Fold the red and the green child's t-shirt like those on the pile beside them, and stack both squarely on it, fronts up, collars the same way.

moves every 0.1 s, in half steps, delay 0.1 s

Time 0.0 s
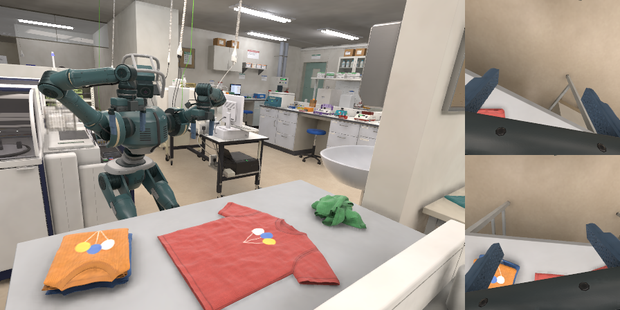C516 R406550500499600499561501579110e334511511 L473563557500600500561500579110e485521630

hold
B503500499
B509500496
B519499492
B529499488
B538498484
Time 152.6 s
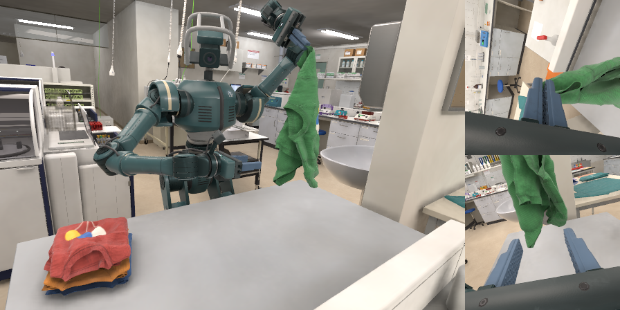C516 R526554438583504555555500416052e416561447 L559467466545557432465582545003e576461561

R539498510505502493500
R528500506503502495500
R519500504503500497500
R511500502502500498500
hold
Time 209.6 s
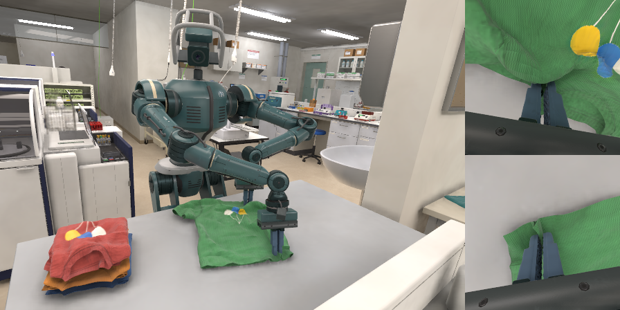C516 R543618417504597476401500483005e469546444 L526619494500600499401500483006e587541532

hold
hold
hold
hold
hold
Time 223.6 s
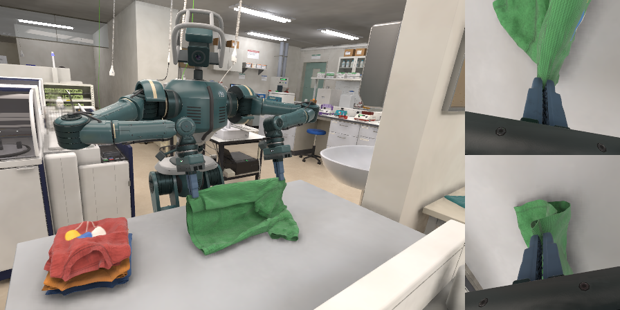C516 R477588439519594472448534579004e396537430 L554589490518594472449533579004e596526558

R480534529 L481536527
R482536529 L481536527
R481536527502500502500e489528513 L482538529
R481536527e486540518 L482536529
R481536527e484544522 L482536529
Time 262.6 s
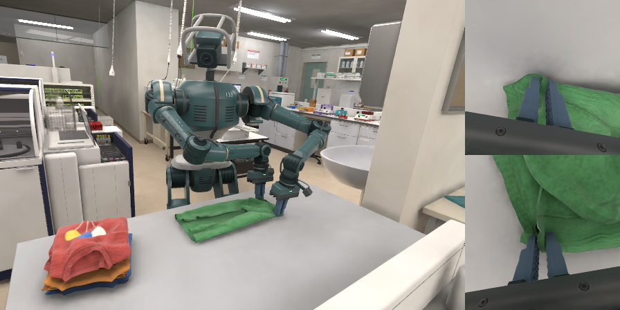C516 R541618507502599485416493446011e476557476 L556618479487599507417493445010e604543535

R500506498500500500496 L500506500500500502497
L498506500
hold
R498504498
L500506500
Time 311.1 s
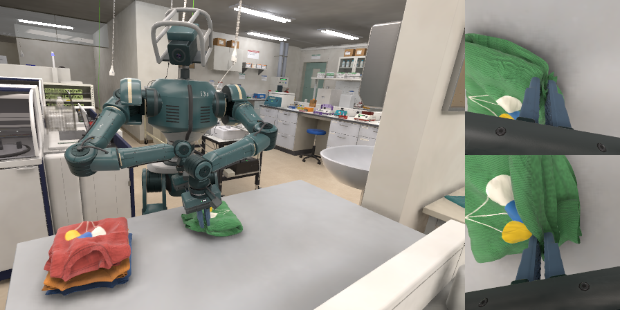C516 R477607466522597491410517460007e395560442 L489607438509597522409517463009e537540478

R503476503497500505500 L504472501499498506500
R502482502498500502500 L504482501
R502490502500500502500 L502492502
hold
R500502500
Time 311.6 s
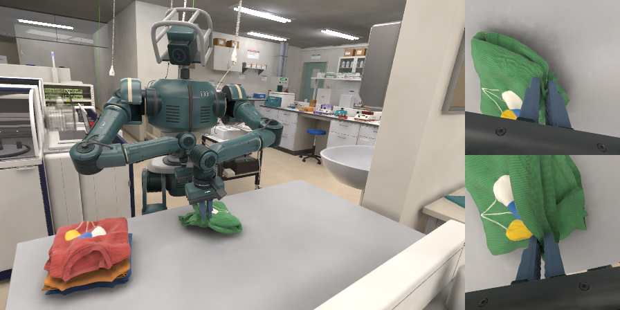C516 R477603466520598490409514460007e399558441 L489603439506597521409514462009e539538478

L500500500498500500500
hold
hold
R500508500 L498508498
R502516502 L495514497502502500500
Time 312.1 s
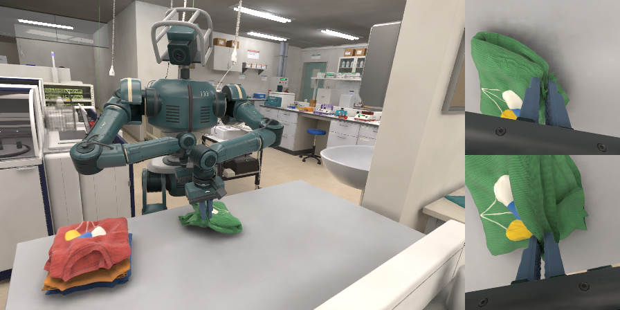C516 R477603466520598490409514460007e399559441 L489603439506598520409514462009e540539479

R502524502500500498500 L493524497
R502530502 L491530496502500500500
R502532500498500502500 L489536496502500498500
R502532502495500507500 L489536496
R500526502494502512500 L491534496502502498500
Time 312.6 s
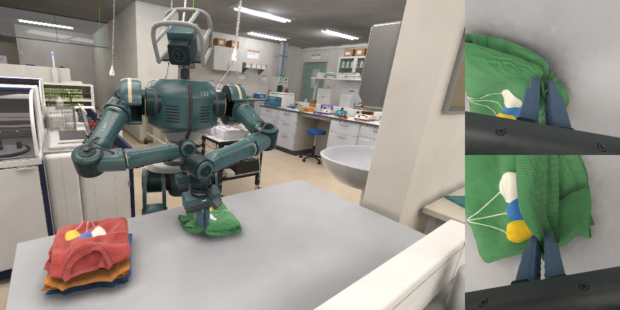C516 R478611466518598489409512460007e399562443 L487611438508597522409516463009e534543478

R500520502494502512500 L495528497
R500514498496500509500 L495522497
R500508500497500507500 L498516498
R500504500
hold
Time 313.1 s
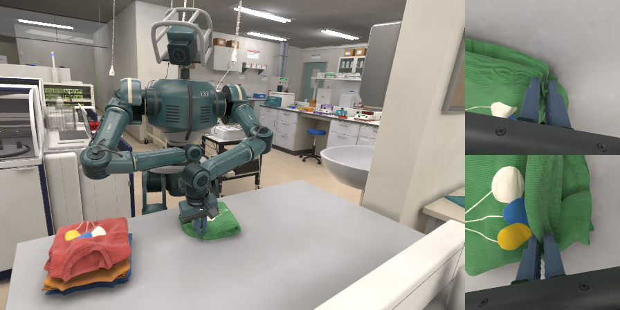C516 R478614466510598485408504461007e404563443 L486616437509597523409517463009e531545477

hold
R498500500498500502508
R496500499497500507513
R495500497497500507500
R493498495499502506506
R491498496499502506500
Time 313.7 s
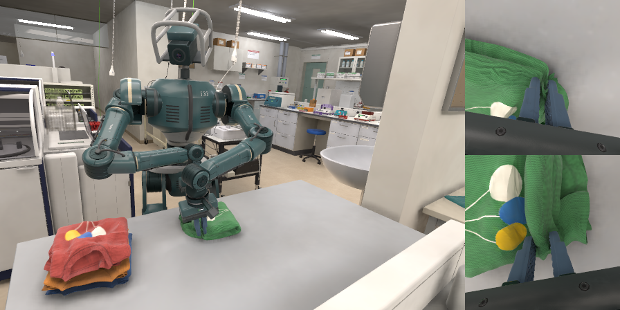C516 R477614466507598484408500461024e405562443 L486616437509597523409517463009e531545477

R493496495497500505508
R491496496
R491496496500500500508
R489496496
R488496494502500498509
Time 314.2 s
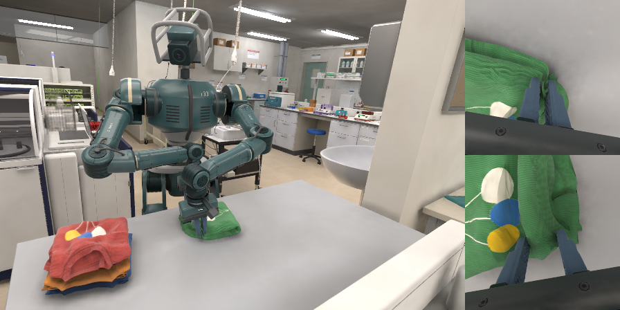C516 R474613465504598483408497461041e404561442 L486616437509597523409517463009e531545477

R487494495
R484494493502500498508
R484492493
R486494493502500498500
R491496496
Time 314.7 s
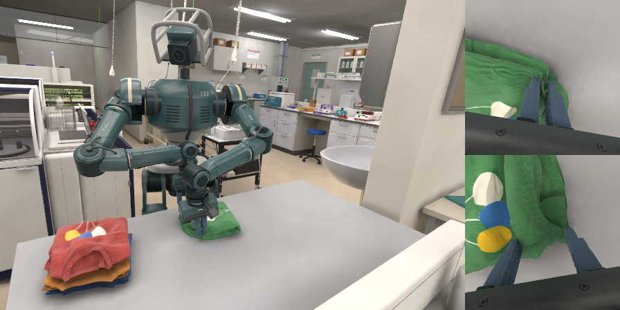C516 R471611463506599484408499461058e398560442 L486616437509597523409517463009e531545477

hold
hold
hold
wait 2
R499500496501500496500
R499502494504498491500
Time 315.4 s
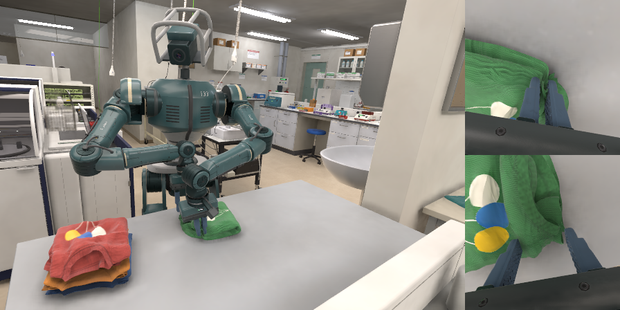C516 R470611463508599485408501461058e397560442 L486616437509597523409517463009e531545477

R498504492505498487500e467494501
R499504494505498487500
R499506496506500488500
R500508498506500488500
R500510498506498488500
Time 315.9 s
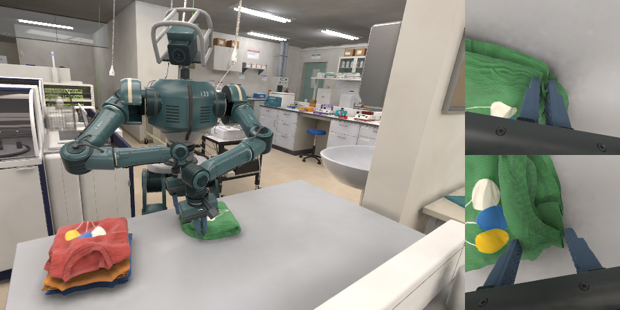C516 R470612462519598489409513460058e388559443 L486616437509597523409517463009e531545477

R502512498504498489500
R504516499502500491500
R502520502503500495500
R502516502502500498500
hold
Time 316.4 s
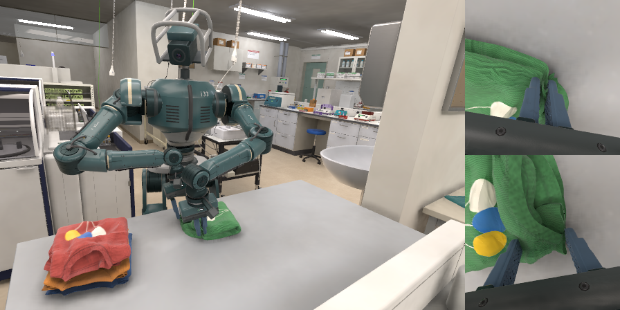C516 R470617461525596492411520460058e384561445 L486616437509597523409517463009e531545477

hold
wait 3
R500502500
R500506498502500500500
R500508498
R502508500
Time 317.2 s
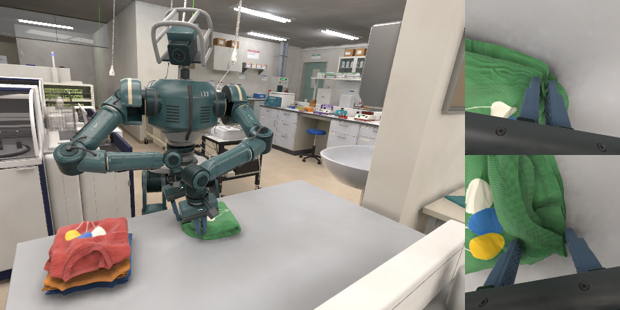C516 R470617461526596493411521460058e384561445 L486616437509597523409517463009e531545477

R502508500
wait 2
R500508500
hold
R500508500500500498493
R502508500502500498500
R504508501502500498490
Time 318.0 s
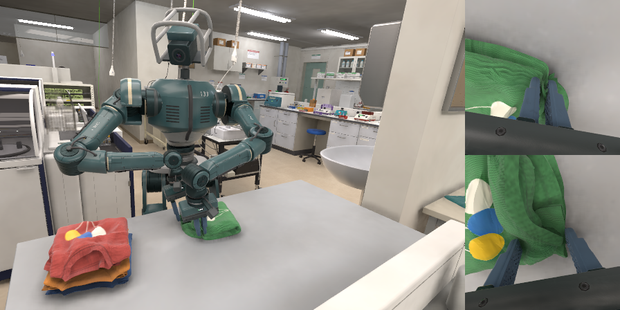C516 R470617461526596492411521460051e384562445 L486616437509597523409517463009e531545477

R505506503503500495500
R505506503503500495497
R505506503503500495500
R505506503503500493494
R505506503503498493500
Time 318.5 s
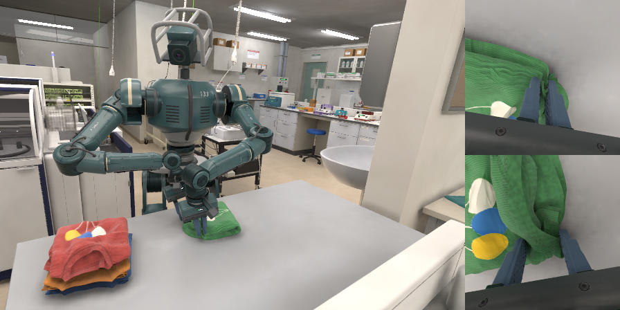C516 R472618462530595494412525460038e382562446 L486616437509597523409517463009e531545477

R505504503503498493496
R507506505505500493500
R507506503505500493495
R507506505504498491500
R509504502504498491495
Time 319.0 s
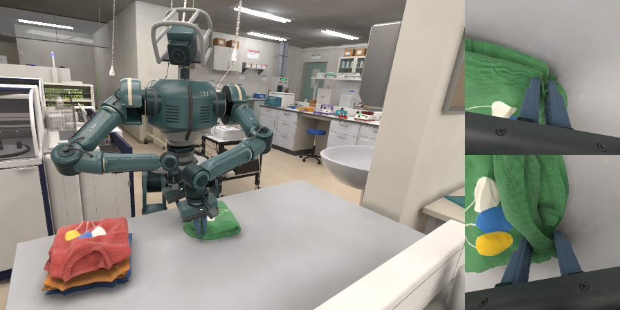C516 R472618462535593497414531460030e380562447 L486616437509597523409517463009e531545477

R509504504506500488500
R509504502506500488494
R507504503505498487500
R507502503505498487495
R507504503505500487500
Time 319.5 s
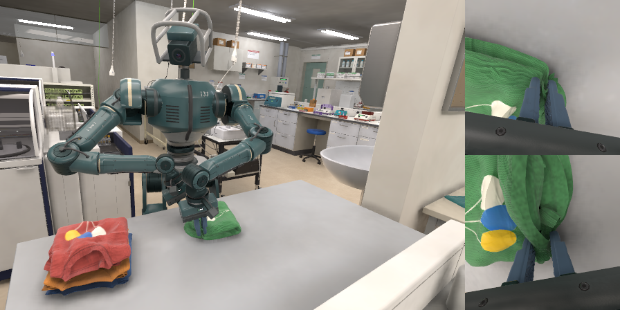C516 R474618463544590501418541461017e376563449 L486616437509597523409517463009e531545477

R507504503504500489495
R505506503
R507506503502500498495
R507508503
hold
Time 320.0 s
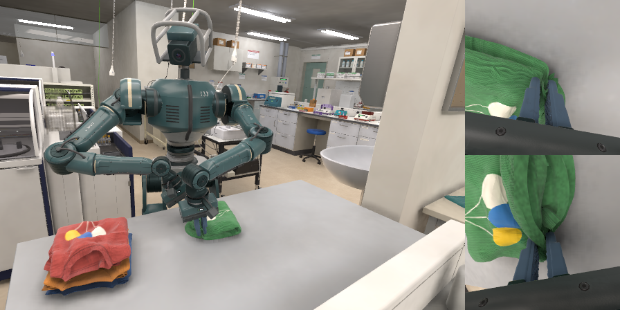C516 R475618463550587502420547462011e374563450 L486616437509597523409517463009e531545477

hold
R502506502
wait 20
R502508502
hold
R502506502
hold
hold
hold
hold
hold
hold
hold
hold
hold
hold
hold
hold
R502508502
hold
R502506502
hold
hold
hold
hold
hold
hold
hold
hold
hold
R502508502500498500494
R502506502500498500494
R500506502500500502495
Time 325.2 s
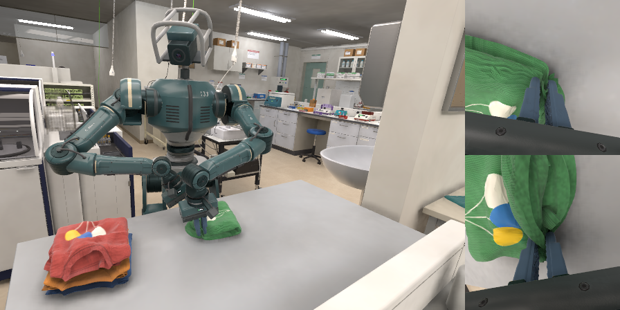C516 R475618464550587503421547461009e374564450 L486616437509597523409517463009e531545477

R500506502502500502495
R500508502
R500508500
hold
hold
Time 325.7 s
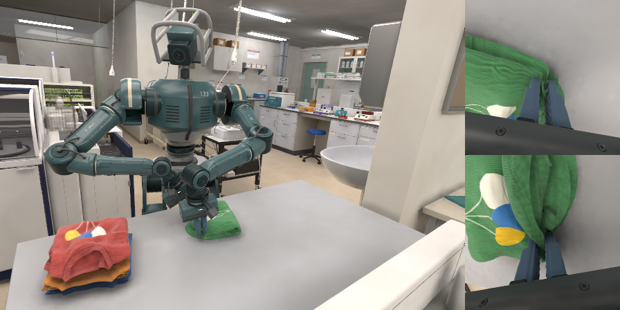C516 R476618464550586503421547461009e374564450 L486616437509597523409517463009e531545477

hold
hold
R500508500
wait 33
R500502502499502504500 L502496500
R502494502497502507500 L502490500
R503484503498500509500 L504482501
R503476503496500509500 L506474501500498498500
R505466505494500512500 L509468502
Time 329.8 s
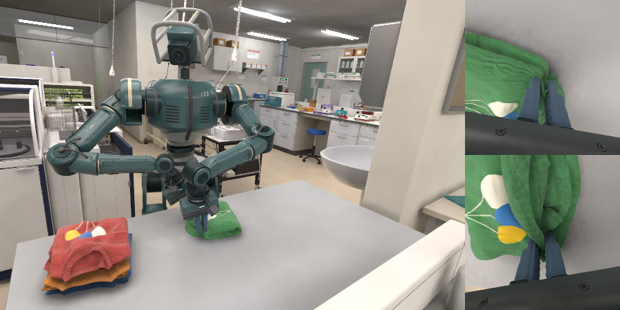C516 R476615464546589501418542461009e377563448 L487613438509597523409517463009e533543477

R505462505495500513500 L509464502
R505460505495500513500 L509462502
R505460505495502513500 L509464502
R505464505494502512500 L509466502
R505468505496500509500 L506472501
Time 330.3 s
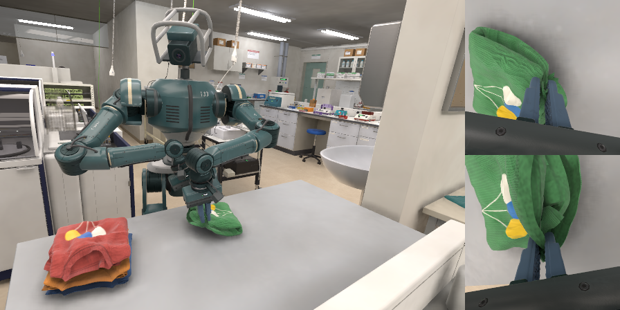C516 R478603465535594496413530460008e388560443 L489602438509597523409517462009e537538477

R503476503498500509500 L504478501
R500484502497500507500 L504484501
hold
hold
R500500500
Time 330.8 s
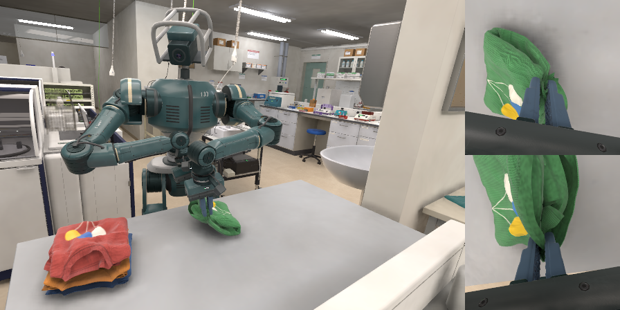C516 R478600466531595494412527460008e392559442 L490600438509597523409518463009e538536478

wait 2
R504494501 L502492500
R507484503 L504484501
R511474502 L509474502
R513466503500498500500e520480487 L511468502498498502500
R513460503 L513462503
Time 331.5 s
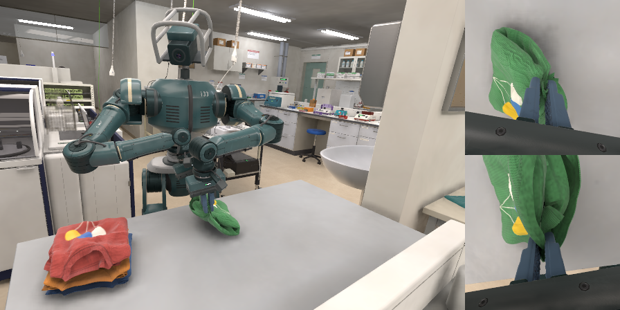C516 R481594466532595495413527460008e395556440 L492594439508597522409516462009e541534478

R513456503502498500500 L513458505498498502500
R509456504 L512456508
R507458503500496500500 L512458508501498504500
R500458500500488500500 L512460508501490504500
R496458499500482500500 L512460508500482502500
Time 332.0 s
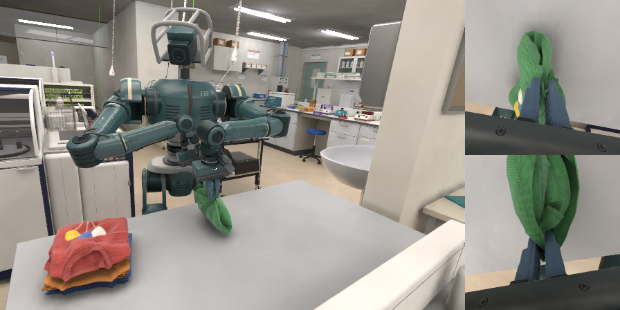C516 R482582467532595498415528455008e399551437 L495582441504598522411514457009e546529480

R489460498500478500500 L509460512500478500500e521472510
R486460501500476500500 L507460513500476498500e518462508
R484462500500474500500 L505460515500474500500e518466508
R481466498498474500500 L505464515500474500500
R483468498498474498500 L504468516500474500500
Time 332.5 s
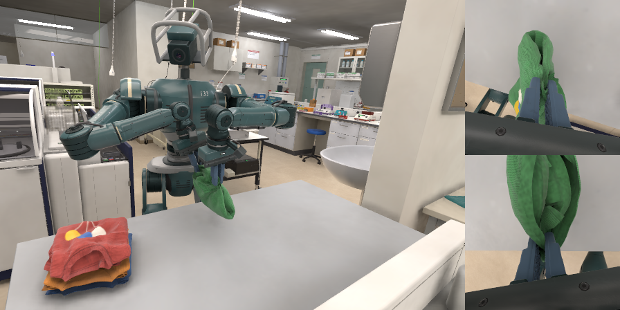C516 R478572466532595504428527437008e396544435 L497572444500598522423514438009e552521483

R484472500500474498500 L504472516500474500500
R485478497500474500500 L504476516500474500500
R487480497500474500500 L504480516500474500500
R487482497500474500500 L502482516500474500500
R487484497500476500500 L502482518500476500500
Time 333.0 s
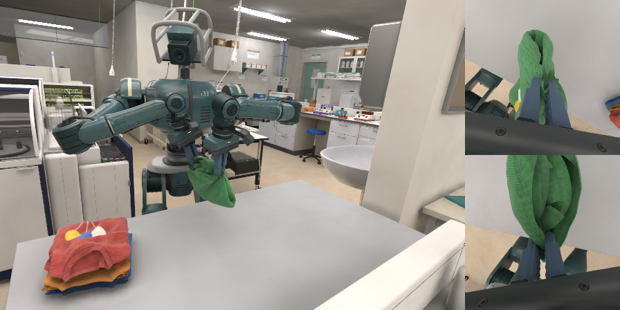C516 R475567466530595512443528423008e392541435 L497567448495598521438514422009e556519486

R487484497500476500500 L500484518500476500500
R487486497500474500500 L500486518502474500500
R487488497500474500500 L500486518502474502500
R487488495500474500500 L500488518500474500500
R487488497498474500500 L499488521500474500500
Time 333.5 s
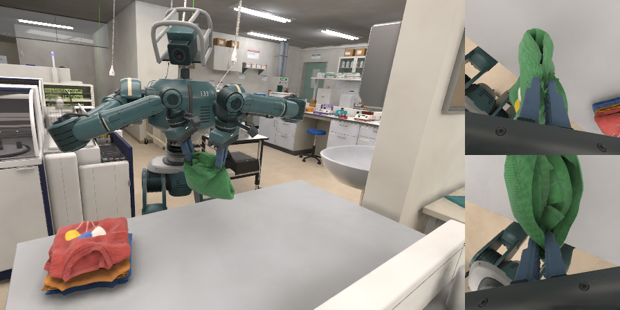C516 R471562465526595519465528411008e390539435 L497562454490598519460514409009e561517490

R489488496498474500500 L497488521500474500500
R491490496500476498500 L496490519500474500500
R491492496500476498500 L496492519500476500500
R489492498500474500500 L496492519500476500500
R491492498500474500500 L494492520500474500500
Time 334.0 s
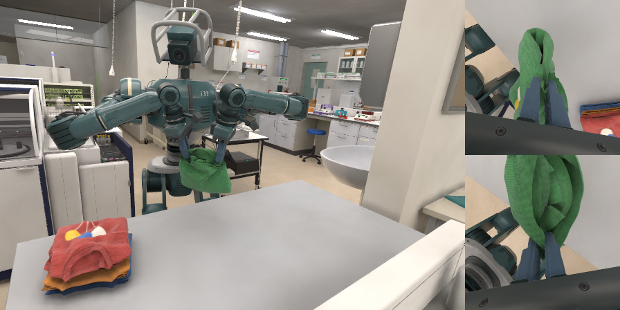C516 R468560464522595524484528405008e389538435 L496560459486598517480514403009e564516493

R493492497500474500500 L495492522502474500500
R491494496500474500500 L493492522502474500500
R491494498500474500500 L492492520500474500500
R493494497500476500500 L492494520500474500500
R493492497500476500500e501482496 L493494522500474502500
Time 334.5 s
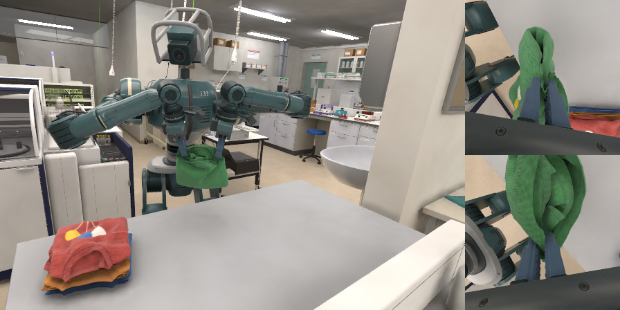C516 R466558464515594529509528404008e391538434 L494558465482598513506514401009e567514496

R493494495500474500500e495472495 L491494523500476502500
R493496497500474500500 L491494523500476500500
R495496497500476498500 L489496523500474500500e507484511
R496498499500478500500e502484498 L488498521500478500500e504446520
R496498499500480500500e497472497 L490498519500482500500e494396530
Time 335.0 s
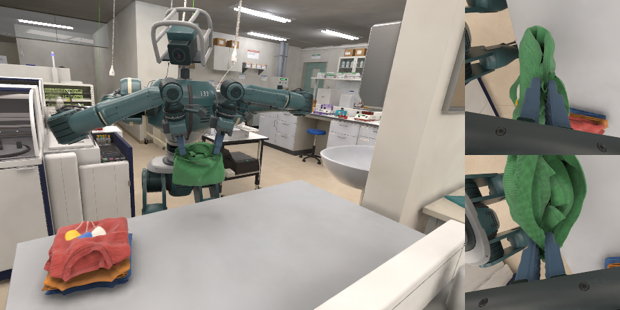C516 R465557463509594532528528408008e391533433 L492557470480598509525514404008e569508500

R496498499500484500500 L493496514500484500500e487394532
R498498498500490498500 L496498509500488500500e485422524
R500500498500494500500 L499500504502494500500e490460512
hold
hold
